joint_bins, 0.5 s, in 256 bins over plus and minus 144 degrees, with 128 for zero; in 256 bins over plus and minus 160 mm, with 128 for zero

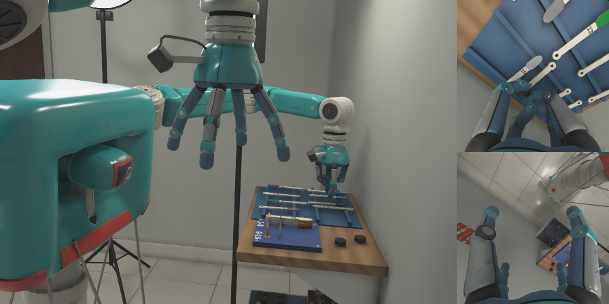R joints 117 56 -74 100 121 -99 -17, 405 -141 257, 0 0 -100, 0 100 0, 126, tips 0 -73 123, 72 0 123, 0 72 123, -72 0 123. L joints 78 74 -71 83 -84 86 -141, 523 418 46, 0 0 -100, -98 -21 0, 0, tips 0 -11 106, 15 0 123, 0 16 79, -15 0 123. Torso joints 341. Base. Camera 546 -604 355, -28 94 -21, 96 29 3

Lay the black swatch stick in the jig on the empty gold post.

128 128 128 128 128 128 128 255 128 128 128 128 128 128 128 128 128 128 128 128 126 127 128 128 127 126 128 0 128 128 127 128 128 128 128 128 128 128 128 128 128 128 128 128
